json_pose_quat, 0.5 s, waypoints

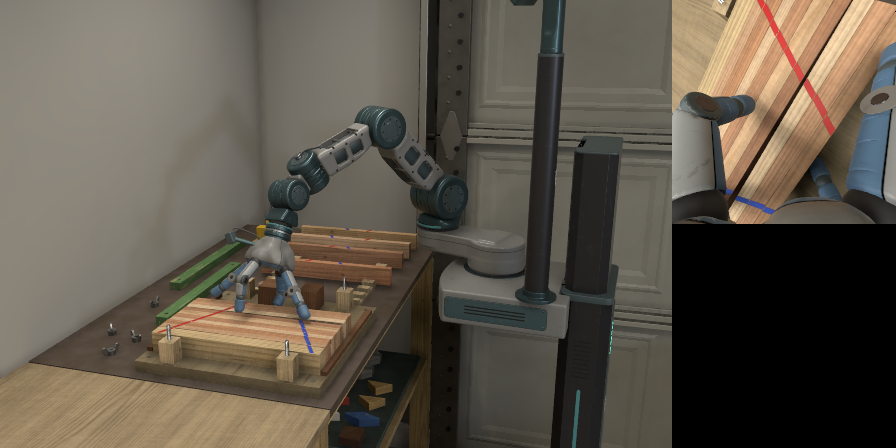R 484 458 72, 9 49 -87, -16 -85 -49, 97, tips 0 -57 157, 124 0 138, 0 59 157, -124 0 138. Base. Camera -254 1741 679, 38 -88 -27, -92 -39 -1
{"arm": {"position": [0.484, 0.458, 0.072], "rotation": [0.255, -0.962, 0.091, -0.020], "gripper": 0.097, "thumb": [0.000, -0.057, 0.157], "index": [0.124, 0.000, 0.138], "middle": [0.000, 0.059, 0.157], "ring": [-0.124, 0.000, 0.138]}, "base": [0.000, 0.000, 0.000]}

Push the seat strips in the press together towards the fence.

{"arm": {"position": [0.483, 0.470, 0.071], "rotation": [0.257, -0.962, 0.091, -0.021], "gripper": 0.084, "middle": [0.000, 0.053, 0.157], "ring": [-0.124, 0.000, 0.139]}}
